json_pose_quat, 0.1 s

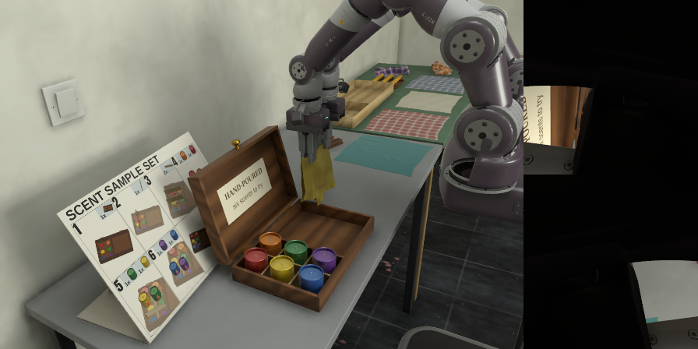R 450 65 198, 0 2 -100, 100 1 0, 3. L 449 163 199, -1 -1 -100, -100 -1 1, 10. Base. Camera 12 1052 650, 49 -75 -45, -85 -52 -6
{"right": {"position": [0.450, 0.065, 0.198], "rotation": [0.007, -0.704, -0.710, -0.005], "gripper": 0.003}, "left": {"position": [0.449, 0.163, 0.199], "rotation": [0.004, 0.710, -0.705, 0.001], "gripper": 0.010}, "base": [0.000, 0.000, 0.000]}

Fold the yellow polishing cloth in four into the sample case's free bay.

{"right": {"position": [0.450, 0.066, 0.198], "rotation": [0.006, -0.704, -0.710, -0.004]}, "left": {"position": [0.449, 0.164, 0.199], "rotation": [0.005, 0.710, -0.704, 0.001], "gripper": 0.006}, "base": [0.001, -0.050, 0.002]}
